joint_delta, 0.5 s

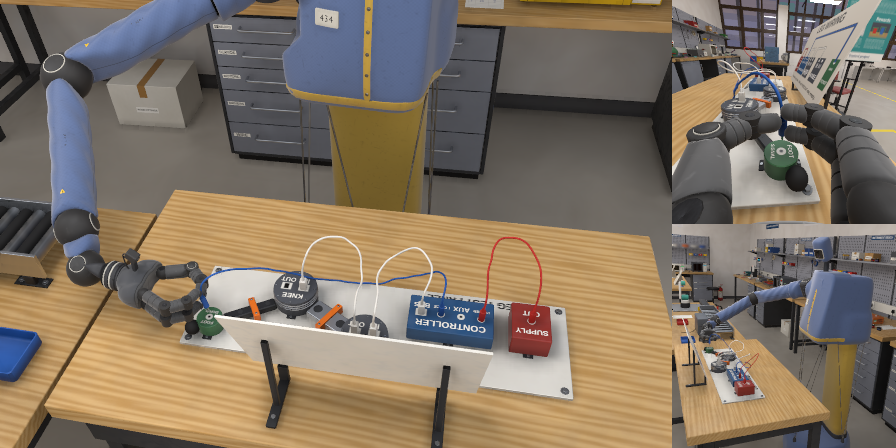R joints 67 49 -91 84 -6 55 151, 844 -115 100, -1 100 -7, 100 1 0, 1, tips 0 -15 160, 15 5 160, -15 12 161. Torso joints 719. Base. Camera 1507 420 1028, -69 -25 -68, -30 95 -5

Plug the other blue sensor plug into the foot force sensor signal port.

R532499472507455467500499t500515491i500491495m500486492 B500500500
